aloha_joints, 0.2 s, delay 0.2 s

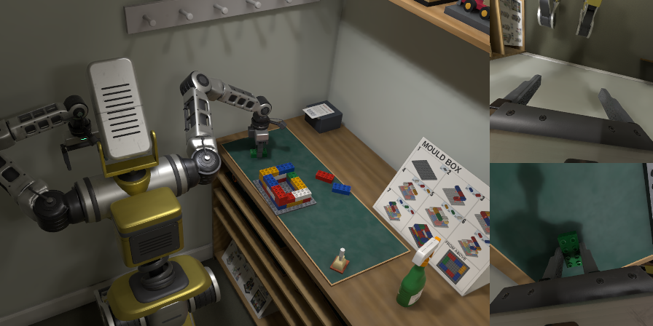R joints 116 14 115 95 64 60 14, 305 -563 28, 0 0 -100, -94 33 0, 31. L joints 107 31 -83 116 -69 97 -92, 333 73 175, 0 0 -100, 0 100 0, 110. Torso joints 242. Base. Camera -1031 236 1216, 68 -38 -63, -46 -89 3
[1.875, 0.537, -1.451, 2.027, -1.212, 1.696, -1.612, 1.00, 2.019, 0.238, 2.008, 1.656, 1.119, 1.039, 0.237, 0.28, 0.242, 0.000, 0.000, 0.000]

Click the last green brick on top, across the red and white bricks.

[1.875, 0.537, -1.451, 2.028, -1.212, 1.695, -1.612, 1.00, 2.071, 0.207, 1.948, 1.677, 1.078, 1.091, 0.237, 0.19, 0.242, 0.000, 0.000, 0.000]
